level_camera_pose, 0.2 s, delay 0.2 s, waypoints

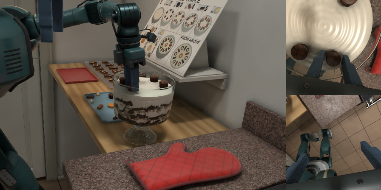R -171 92 582, 0 100 1, 10 1 -99, 110. L -13 283 842, 12 99 5, 44 0 -90, 36. Camera 487, 2 35 94, 100 -7 0
R457523396500600501510501401110 L497571460512599505544500410036

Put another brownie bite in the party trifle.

R457523396500600500509500400110 L496566461513599506544500410036
